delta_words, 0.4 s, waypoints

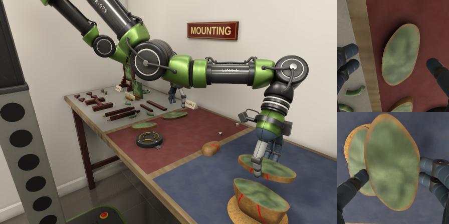R 239 355 486, 1 100 1, 70 -1 72, 63, tips 0 -40 145, 12 41 146, -12 40 146. L 36 410 1131, 0 100 -6, 49 -5 -87, 92, tips 0 55 145, 12 -54 147, -12 -54 147. Base. Camera 480, -1 38 93, 100 4 0

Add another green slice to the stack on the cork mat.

R left 24 down 18 near 40 cw 10 close 15t500525495i500480497m500480497 L right 0 open 1t500500500i500500500m500499500 B500500500
